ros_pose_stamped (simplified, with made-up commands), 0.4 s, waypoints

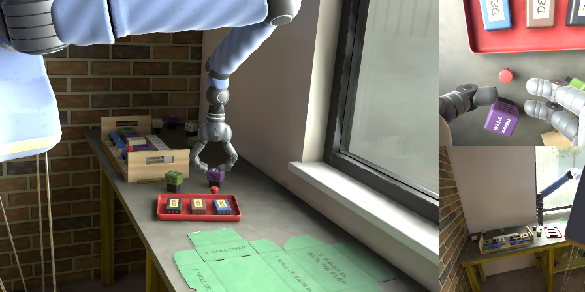R 702 -216 953, -1 0 -100, -68 73 1, 33, tips 0 -29 158, 15 27 160, -15 27 160. Base. Camera -479 -1319 1518, 71 65 -28, 69 -73 6
pose: {position: {x: 0.7018, y: -0.2156, z: 0.9535}, orientation: {x: 0.368, y: -0.930, z: -0.003, w: 0.003}}
gripper: {position: 0.0333}
thumb: {thumb_x: 0.0000, thumb_y: -0.0286, thumb_z: 0.1584}
index: {index_x: 0.0152, index_y: 0.0272, index_z: 0.1605}
middle: {middle_x: -0.0152, middle_y: 0.0274, middle_z: 0.1600}
base: {forward: 0.0000, left: 0.0000, turn_left: 0.000}

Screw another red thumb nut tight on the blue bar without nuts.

pose: {position: {x: 0.7095, y: -0.2280, z: 0.8774}, orientation: {x: 0.372, y: -0.928, z: -0.003, w: -0.001}}
gripper: {position: 0.0339}
thumb: {thumb_x: 0.0000, thumb_y: -0.0287, thumb_z: 0.1585}
index: {index_x: 0.0152, index_y: 0.0273, index_z: 0.1604}
middle: {middle_x: -0.0152, middle_y: 0.0279, middle_z: 0.1601}
base: {forward: 0.0001, left: -0.0001, turn_left: 0.000}
